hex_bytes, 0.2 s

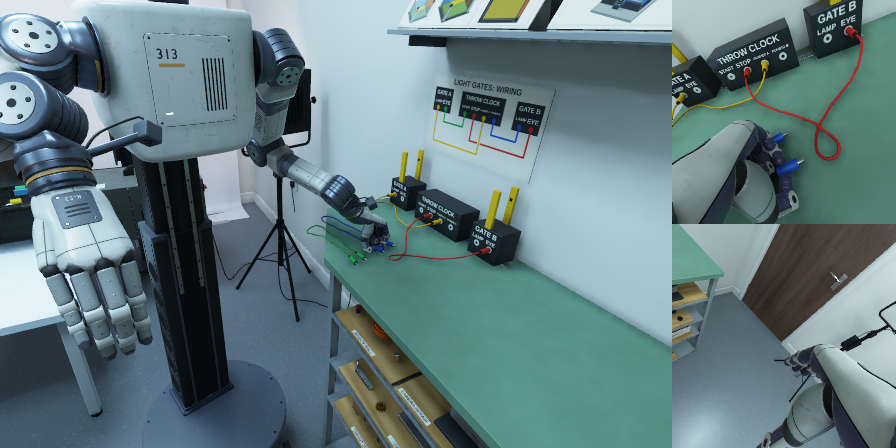R -229 284 338, 0 100 0, 67 0 -75, 96, tips 15 -12 123, 21 106 124, 4 106 125, -13 107 122, -28 104 102. L 143 550 941, 17 97 -20, -75 0 -66, 3, tips 18 -33 106, 18 -60 108, 7 -43 74, -10 -40 66, -22 -39 60. Base. Camera 546, 2 45 90, 100 -5 0

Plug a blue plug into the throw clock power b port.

8008008008008008000008008008008008008008008008008008008008008008008027EB802800800800FC580280F7FE809817800800800800800800800800800800800800800
